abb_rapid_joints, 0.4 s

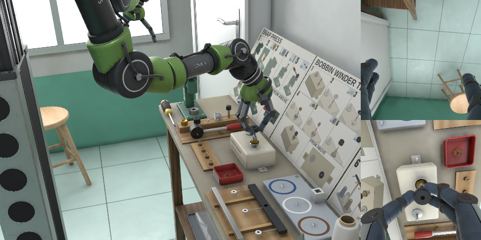R joints -30 9 79 -22 -56 -144, 531 -1 120, -2 0 -100, -100 0 2, 15, tips 0 -16 145, 12 14 147, -12 17 146. L joints 62 32 63 -38 -112 -71, 284 730 223, 0 0 -100, -100 0 0, 126, tips 0 75 145, 12 -74 147, -12 -74 147. Torso joints 771. Base. Camera 123 -1092 689, 16 89 -42, 98 -20 -6
T_ROB_R: MoveAbsJ [-29.6,9.5,79.4,-21.9,-55.7,-143.5], vmax, fine, tool0;
T_ROB_R: g_MoveTo 14.9;
T_ROB_R: Set_thumb [0.0,-16.4,145.3];
T_ROB_R: Set_index [11.5,14.4,146.5];
T_ROB_R: Set_middle [-11.5,16.8,146.2];
T_ROB_L: MoveAbsJ [61.7,32.2,62.7,-37.5,-111.7,-70.7], vmax, fine, tool0;
T_ROB_L: g_MoveTo 126.1;
T_ROB_L: Set_thumb [0.0,75.2,145.4];
T_ROB_L: Set_index [11.5,-74.1,146.5];
T_ROB_L: Set_middle [-11.5,-74.1,146.5];
Set_torso [771.3];
Set_base [0.0,0.0,0.0];

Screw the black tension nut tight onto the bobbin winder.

T_ROB_R: MoveAbsJ [-29.6,9.7,77.6,-22.3,-54.2,-142.9], vmax, fine, tool0;
T_ROB_R: g_MoveTo 0.6;
T_ROB_R: Set_thumb [0.0,-8.7,142.9];
T_ROB_R: Set_index [11.5,9.4,145.3];
T_ROB_R: Set_middle [-11.5,9.1,143.4];
Set_base [0.1,0.0,0.0];
